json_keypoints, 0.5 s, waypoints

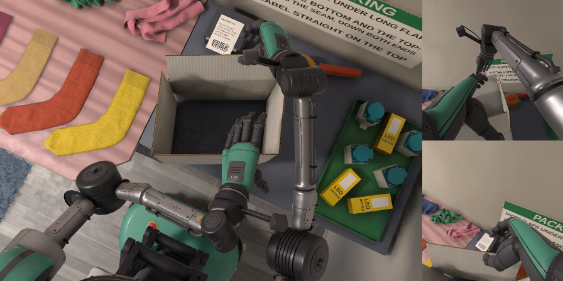R 662 29 366, -12 49 -87, 97 24 0, 40, tips 15 20 124, 21 75 125, 4 74 125, -12 75 121, -28 77 109. L 464 -106 373, 45 -32 -84, -84 -47 -27, 96, tips 15 33 110, 21 -126 110, 4 -125 112, -13 -121 111, -30 -115 94. Base. Camera 352 -38 1199, 10 6 -99, 42 -91 -1
{"right": {"points": [675.5, -29.6, 470.3, 632.5, 21.7, 366.3, 690.6, 36.1, 366.6], "thumb": [15.2, 19.5, 124.4], "index": [21.4, 74.6, 125.4], "middle": [4.2, 74.1, 125.2], "ring": [-12.3, 75.1, 121.5], "little": [-27.7, 77.3, 109.1]}, "left": {"points": [410.7, -67.2, 473.3, 415.4, -132.7, 357.3, 513.0, -78.4, 388.6], "thumb": [14.7, 33.2, 110.2], "index": [21.2, -125.6, 110.1], "middle": [3.6, -125.2, 111.8], "ring": [-12.8, -121.2, 110.8], "little": [-30.4, -115.4, 93.7]}, "base": [0.0, 0.0, 0.000]}

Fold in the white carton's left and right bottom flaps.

{"right": {"points": [663.7, -49.6, 477.3, 614.6, -2.8, 371.0, 688.5, 19.7, 374.9], "thumb": [15.2, 8.5, 124.4], "index": [21.4, 85.6, 125.4], "middle": [4.2, 85.1, 125.2], "ring": [-12.3, 86.1, 121.5], "little": [-27.7, 88.2, 109.1]}, "left": {"points": [409.6, -49.6, 484.7, 412.7, -113.3, 367.7, 513.7, -69.2, 403.8], "thumb": [15.0, 36.0, 106.1], "index": [21.4, -128.9, 107.4], "middle": [4.5, -129.9, 108.0], "ring": [-12.8, -131.2, 104.9], "little": [-30.4, -124.4, 83.7]}, "base": [0.1, -0.1, 0.000]}
